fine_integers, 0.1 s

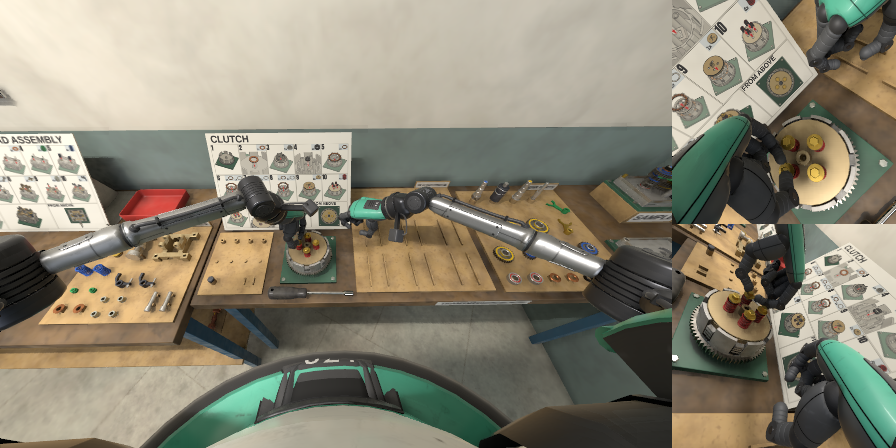R 468 -78 73, 8 16 -98, 46 87 18, 14, tips 17 26 106, 17 68 108, 6 44 74, -10 40 66, -21 39 60. L 430 82 80, -30 -3 -95, -92 29 28, 3, tips 18 -34 106, 19 -58 108, 7 -45 65, -10 -42 58, -22 -41 53. Base. Head -3 51. Camera 80 -4 595, 62 -3 -78, -5 -100 0
46784,-7834,7269,7386,29984,2731,1440,1704,2626,10649,1727,6780,10798,607,4351,7395,-952,4030,6574,-2116,3880,5983,42952,8229,8036,17190,-23032,-2260,256,1820,-3379,10609,1860,-5808,10762,671,-4463,6518,-1031,-4164,5809,-2154,-4077,5264,0,0,0,-514,8884

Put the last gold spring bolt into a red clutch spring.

46776,-7836,7270,7386,29983,2732,1433,1698,2644,10648,1688,6756,10805,607,4379,7372,-955,4037,6580,-2096,3879,5988,42904,8208,7908,17183,-23031,-2272,142,1822,-3309,10624,1912,-5766,10715,671,-4463,6576,-1032,-4163,5868,-2143,-4078,5320,10,6,1,-526,8859
